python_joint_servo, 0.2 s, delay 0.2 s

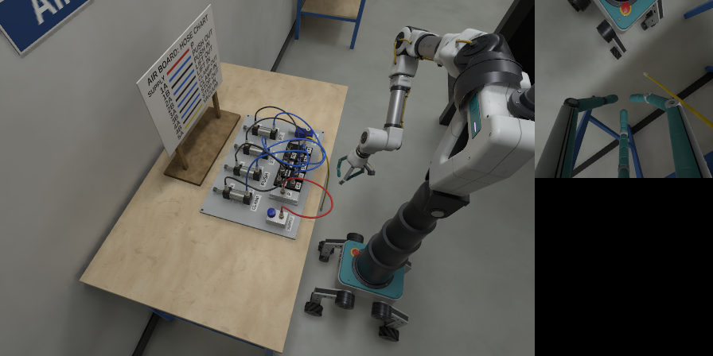R joints 43 62 -123 122 2 -56 85, 249 -246 705, 20 0 -98, 93 33 19, 26, tips 0 -19 200, 17 9 199, -17 9 200. Torso joints 485. Base. Camera 333 582 1841, 17 -53 -83, -95 -30 -1
arm.servo_j([0.749, 1.076, -2.148, 2.133, 0.034, -0.983, 1.476])
arm.gripper.move(0.026)
arm.move_thumb(0.000, -0.019, 0.200)
arm.move_index(0.017, 0.009, 0.199)
arm.move_middle(-0.017, 0.009, 0.200)
torso.move(0.485)
base.move(0.000, 0.000, 0.000)

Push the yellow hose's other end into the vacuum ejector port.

arm.servo_j([0.678, 0.804, -2.090, 1.890, 0.088, -0.991, 1.594])
arm.move_index(0.017, 0.010, 0.199)
